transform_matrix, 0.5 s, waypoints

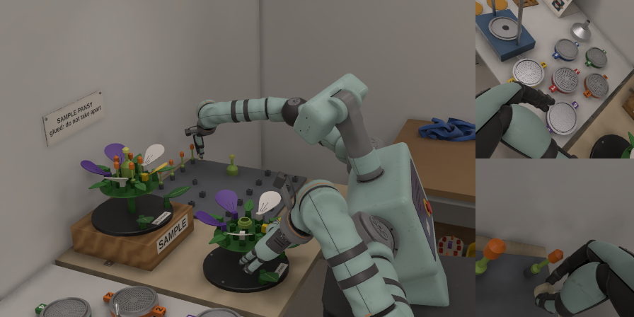R 721 -535 816, 0 0 -100, 55 -84 0, 7, tips 13 25 105, 13 51 106, 6 37 59. L 330 351 1038, 36 -80 -48, -52 -60 62, 81, tips 13 10 103, 18 -89 104, 3 -89 105. Base. Camera 119 1372 1680, 22 -89 -41, -97 -23 -3
right matrix: 0.836 0.549 -0.003 0.721 0.549 -0.836 0.002 -0.535 -0.001 -0.003 -1.000 0.816; gripper: 0.007; thumb: 0.013 0.025 0.105; index: 0.013 0.051 0.106; middle: 0.006 0.037 0.059
left matrix: 0.779 -0.515 0.359 0.330 -0.025 -0.596 -0.802 0.351 0.627 0.616 -0.477 1.038; gripper: 0.081; thumb: 0.013 0.010 0.103; index: 0.018 -0.089 0.104; middle: 0.003 -0.089 0.105
base: 0.000 0.000 0.000

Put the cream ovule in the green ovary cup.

right matrix: 0.704 0.711 0.002 0.688 0.711 -0.704 -0.004 -0.470 -0.001 0.004 -1.000 0.918; gripper: 0.000; thumb: 0.014 0.031 0.104; index: 0.014 0.046 0.105; middle: 0.006 0.037 0.057
left matrix: 0.779 -0.515 0.358 0.329 -0.025 -0.596 -0.803 0.352 0.627 0.616 -0.477 1.038
